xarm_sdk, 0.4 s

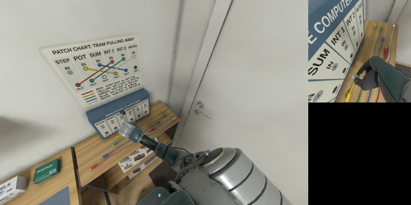R 534 -79 74, 52 41 -75, 12 -90 -41, 2, tips 16 34 125, 16 57 126, 6 45 63, -10 43 56, -22 41 51. Base. Camera 105 -28 735, 59 -38 -71, -54 -84 0
arm.set_servo_cartesian([534.4, -78.8, 74.3, -151.6, -31.2, -7.8])
arm.set_gripper_position(14)
arm.move_thumb(16.1, 34.4, 124.6)
arm.move_index(15.9, 56.8, 125.6)
arm.move_middle(6.4, 45.1, 63.0)
arm.move_ring(-9.9, 43.4, 55.8)
arm.move_little(-22.1, 41.5, 51.2)
base.move(0.0, 0.0, 0.0)

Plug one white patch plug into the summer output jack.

arm.set_servo_cartesian([542.6, -78.5, 71.4, -150.9, -29.9, -12.2])
arm.set_gripper_position(0)
arm.move_thumb(17.2, 44.1, 121.3)
arm.move_index(17.0, 48.0, 123.3)
arm.move_middle(6.3, 45.1, 62.8)
arm.move_ring(-10.0, 43.7, 55.7)
arm.move_little(-21.4, 40.7, 52.1)
base.move(0.1, 0.0, 0.0)
